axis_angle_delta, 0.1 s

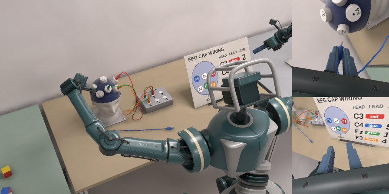R 370 -369 1124, 53 45 -71, 42 -87 -24, 27. L 602 471 1066, 67 -42 -60, -25 64 -73, 11. Base. Camera -714 753 2116, 69 -32 -66, -45 -89 -3

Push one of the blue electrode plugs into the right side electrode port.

right position: 0.0 0.0 0.0
left position: 2.4 0.7 0.2; rotation: 0.61 0.01 0.79 0.6; gripper: 0.0
base: 0.0 0.0 0.0
